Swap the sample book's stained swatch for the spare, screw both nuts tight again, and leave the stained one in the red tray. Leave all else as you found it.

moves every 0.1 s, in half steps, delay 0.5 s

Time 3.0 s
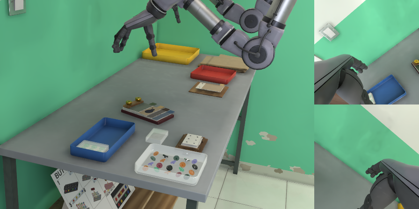C521 R514572707500600500405500531096t515488623i526605624m505606625r484606622l460602603e599562666 L487577572500600500595500469096t515512623i526395624m505394625r484394622l460398603e579569552

Rr503455449l511443462
Rr501481460l506468451
Rr500497479l501492467
Rr500499491l500500489
R502502501t500501500i500499500m500499500r500500495l500500497
R513512500500510500500t500504501i500496501m500495500
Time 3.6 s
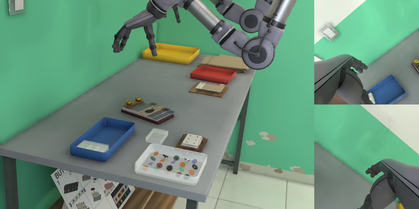C521 R514572707500600500405500531096t515488623i526605624m505606625r489542588l472545594e599562666 L487577572500600500595500469096t515512623i526395624m505394625r484394622l460398603e579568552

R529526501500522500500t500508501i499492501m500492500
R546542498500534500500t500510501i499490501m500489500
R558554500500544500500t500511501i499489500m500489500
R567564500500552500500t500511500i499490500m500489500
R572568503500556500500t500511500i499490500m500489500
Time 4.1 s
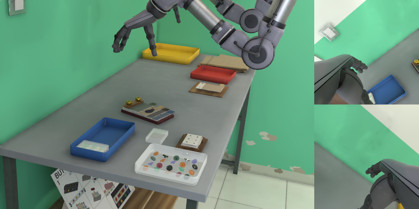C521 R515573707500600500406500534096t515489623i526604625m505605625r489540566l473537560e600562666 L487577573500600500595500469096t515512623i526395624m505394625r484394622l460398603e579568552

R572568503501556498500t500511500i499490500m500489500
R573570501501556498500t500511500i499489500m500489500
R572570500500556500500t500511500i499490500m500490500
R575570502500556500500t500511499i500495499m500495499r500500499l500501499
R575570502501558498500t500498500i500499500m500499500r500499500
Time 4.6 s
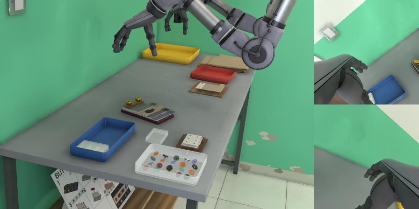C521 R530587708499600499427500569068t515505624i524588626m505588625r489540566l473537560e614568655 L487577572500600500595500469096t515512623i526395624m505394625r484394622l460398603e579568552

R573568501501558498500t500498500i500499500m500498500r500499500
R569566501500554500500t500499500m500500501r500500501
R564560503500550500500t501523495i499489498m500490497r500501498l500500499
R555550503501542498500t500501500i500499500m500499500r500501500l500500501
R539538502501530498500t500498500
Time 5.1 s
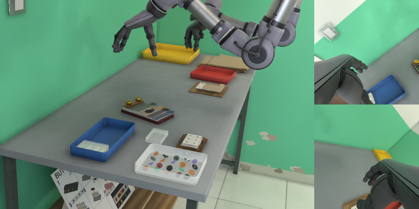C521 R549605708500600500470500596041t515520624i523576625m505576625r489540566l473538559e628571647 L487577572500600500595500469096t515512623i526395624m505394625r484394622l460398603e579568552

R522522500500518500500
R509508500t500496501
hold
hold
hold
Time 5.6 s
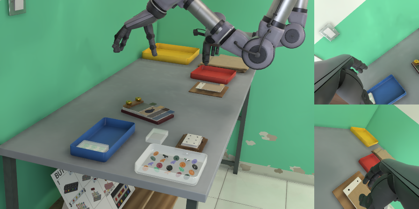C521 R565620709500600500511500599035t515523624i523572625m505573625r489540566l473538560e635571646 L487577572500600500595500469096t515512623i526395624m505394625r484394622l460398603e579568552

B504504503
B510512509
B518522517
B525531524
B532539530
B536544534
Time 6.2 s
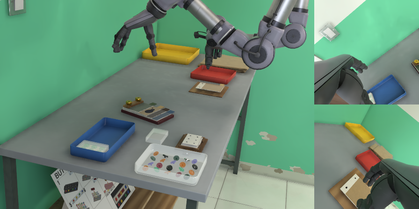C521 R566621709500600500514500599040t515519625i523574626m505574625r489540566l473538560e635571646 L487577572500600500595500469096t515512623i526395624m505394625r484394622l460398603e579568552

B540549538
B542552541
B543553541
B540550538
B538548537
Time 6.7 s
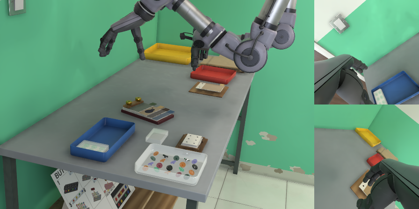C521 R542621693500600500506500600040t515519625i523574626m505574625r489540566l473538560e613571635 L474577551500600500597500476096t515512623i526395624m505394625r484394622l460398603e565569536

R499500497500500500500 B534543533
R502500501 B529536528
B522526521
B515517514
B507508507
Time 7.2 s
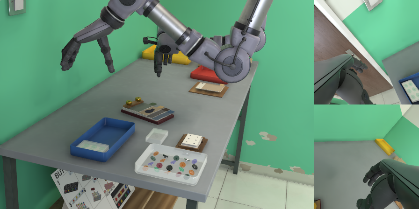C521 R501621659500600500492500600040t515519625i523574626m505574625r489540566l473538560e580571612 L455577509500600500600500491096t515512623i526395624m505394625r484394622l460398603e548569507

hold
hold
hold
hold
hold
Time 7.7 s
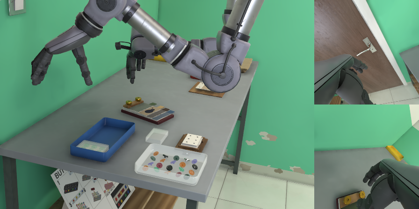C521 R480621637500600500484500599040t515519625i523574626m505574625r489540566l473538560e565571599 L447577484500600500600500499096t515512623i526395624m505394625r484394622l460398603e540568492

hold
R500514500500512500500
R498530499500526500500
R496546498500538500500
R497556496500546500500
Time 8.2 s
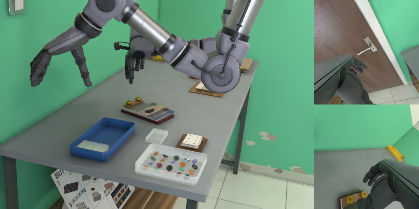C521 R481621638500600500484500599040t515519625i523574626m505574625r489540566l473538560e566571599 L447577484500600500600500499096t515512623i526395624m505394625r484394622l460398603e541568493

R497560496500550500500
R496558498500548500500
R498552499500538500500
R500544500500526500500
R501536498
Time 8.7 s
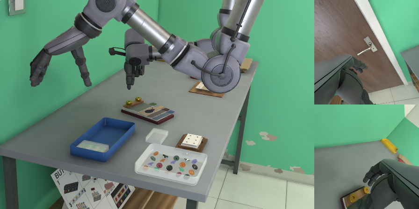C521 R480630637500600500509500600040t515519625i523574626m505574625r489540566l473538560e558571600 L447577484500600500600500499096t515512623i526395624m505394625r484394622l460398603e540569493

R500524500500504500500
R500512500
hold
hold
R500500500t500503500i500498500m500498500
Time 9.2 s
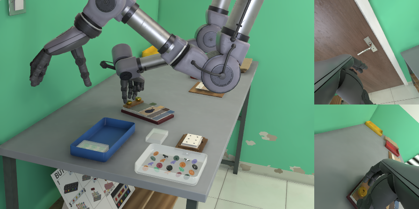C521 R480643637500600500538500592040t515519625i523574626m505574625r489540566l473538560e547570602 L447577484500600500600500499096t515512623i526395624m505394625r484394622l460398603e540569493

R499500502498500499500t500506500i499495500m500495500
Rt500506500i499495500
Rt500506500i499494500m500495500
Rt500505500i499494500m500495500
Rt500505500i499494500m500495500
Rt500505500i499494500m500495500
Rt500505500i500498500m500499500
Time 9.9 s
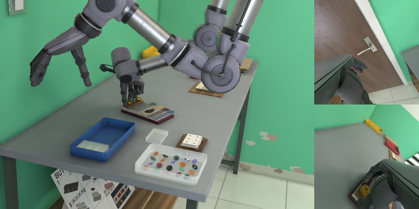C521 R480645637500600500539500592034t515523625i523571626m505571625r489540566l473538560e546569602 L447577484500600500600500499096t515512623i526395624m505394625r484394622l460398603e540568493

Rt500505500
Rt500505499i500496499m500497499l500500499
Rt501509497i499492498m500493498r500500497l500500497
R500502500500492500500t501513495i499489497m500491497
R501502498500456500500i499490497r500500497
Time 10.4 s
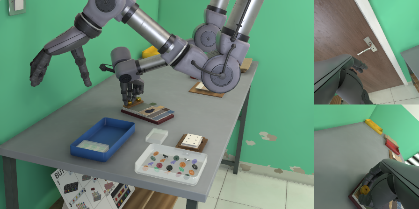C521 R480644637500600500539500592020t515530625i522564626m505565626r489540566l473538560e546569602 L447577484500600500600500499096t515512623i526395624m505394625r484394622l460398603e540568493

R499500497500416500500t501515495m500492497r500500497l500500498
R501500498500394500500i499491497l500500498
R503500499500390500500r500500497l500500498
R503500499499390502500r500500497l500500498
R503500499499390502500
R502500501499394502500r500501497l500501498
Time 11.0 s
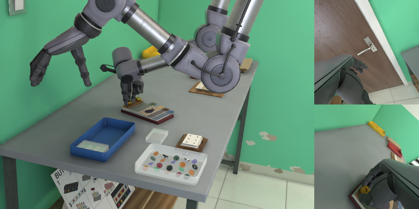C521 R479645637500600499519501598017t515531624i522563626m505564625r489540563l473538557e554571602 L447577484500600500600500499096t515512623i526395624m505394625r484394622l460398603e540568493

R502500501499400502500
R502500501499402502500
R501500503499402502500r500501499l500501498
R501500503499402502500
R501500503497400501500
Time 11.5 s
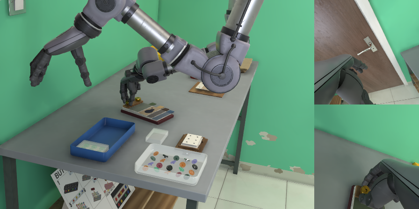C521 R480645636501600500428501569017t515531624i522562625m505563625r488541559l473538554e575571609 L447577484500600500600500499096t515512623i526395624m505394625r484394622l460398603e540568493

R501500503497396501500
R499498502498392499500
R499498502498390499500
R498498504496390498500
R498498504496390498500
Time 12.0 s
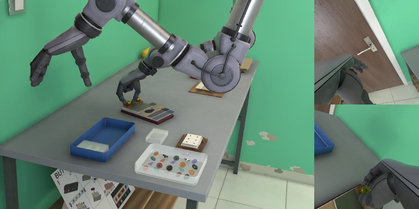C521 R480645636501600501401501488017t515531624i522562625m505563625r488542556l472540551e578569628 L447577484500600500600500499096t515512623i526395624m505394625r484394622l460398603e540568493

R497498501498390499500
R497500501498392499500
R497500501498390499500
R496498500499390497500
R496498500499390497500
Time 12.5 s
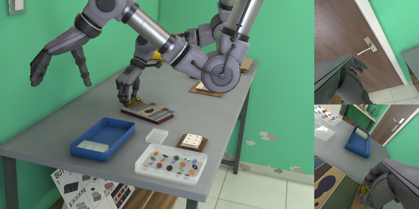C521 R481645637500600501456501410017t516531624i522562625m505563625r488542556l472540551e558566641 L447577484500600500600500499096t515512623i526395624m505394625r484394622l460398603e540569493

R496498498501388498500
R496498498501390498500
R499498497501408498500
R499498497501450498500
hold
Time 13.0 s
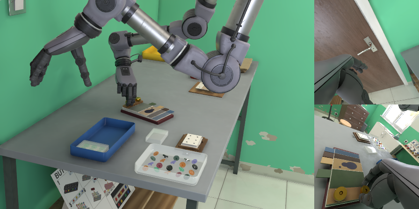C521 R480645637499600500550500414017t516531624i522562625m505563625r488542556l472540551e530562631 L447577484500600500600500499096t515512623i526395624m505394625r484394622l460398603e540569493

hold
hold
R500498500t500508498i500495499m500496499
R500498500501506498500t500501500i500499500m500499500
R500496500500518500500t500499500i500501500m500501500
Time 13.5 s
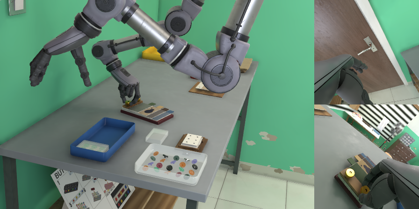C521 R480644637500600499595500468017t515531624i522562625m505563625r488542556l472540551e521560620 L447577484500600500600500499096t515512623i526395624m505394625r484394622l460398603e540569493

R500496500500536500500
R502498501500566500500t500500499i500501500m500501500
R500500500500592500500t500500499i500501500m500501500
R502500501500606500500t500496500i500504500m500505500
R500500500499610502500t500493500i501509499m500508499r500499504l500499504
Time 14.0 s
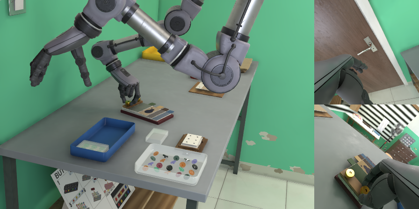C521 R480644637500600500593500462020t515529625i522563626m505564626r488542556l472540551e522560621 L447577484500600500600500499096t515512623i526395624m505394625r484394622l460398603e540568493

R500500500499612502500i501507499r500498506l501498505
R501500498497610501500t500496500i500504500m500503500r500498508l501498506
R501500498497608501500l500499504
R501500498499608502500r500500504l500500503
R502500496498610504500l500500502
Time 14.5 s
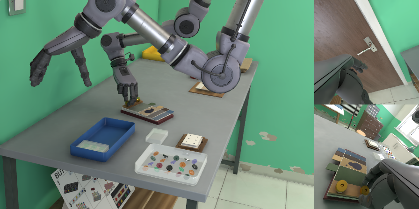C521 R480644637500600501537501407028t515526624i522568626m505569625r488542557l472539552e536564634 L447577484500600500600500499096t515512623i526395624m505394625r484394622l460398603e540568493

R501500498500610504500
R501500498501610503500
R497500496501610503500
R497500496501608503500
R499498497503602504500
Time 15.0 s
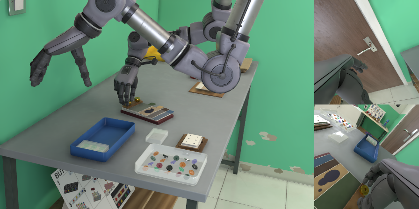C521 R480644637502600500443501418036t515522624i523572626m505572625r489540565l473538559e564566641 L447577484500600500600500499096t515512623i526395624m505394625r484394622l460398603e540568493

R496498498504600502500
R497500496504600502500
R496500498504602502500
R497500496503608499500
R496500498503608499500
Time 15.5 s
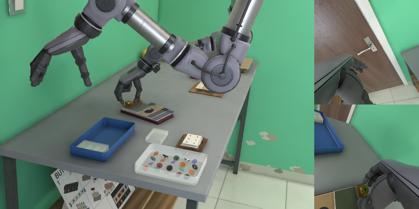C521 R480644637501600499400501501035t515522624i523572626m505572625r489540566l473537559e579570624 L447577484500600500600500499096t515512623i526395624m505394625r484394622l460398603e540568493

R496498500504608500500
R497498501503610499500
R497498501503608499500
R497500501502610496500
R498500499502608496500
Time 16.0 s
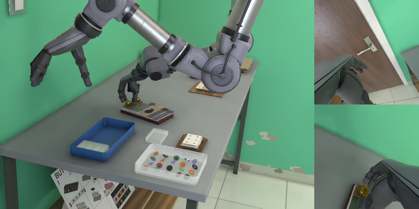C521 R480644636500600498442502582035t515522624i523572626m505572625r489540566l473537559e571572606 L447577484500600500600500499096t515512623i526395624m505394625r484394622l460398603e540569493

R497498501502608496500
R499498502501610498500
R499496502499608497500
R500498500499610497500
R500496500499582497500
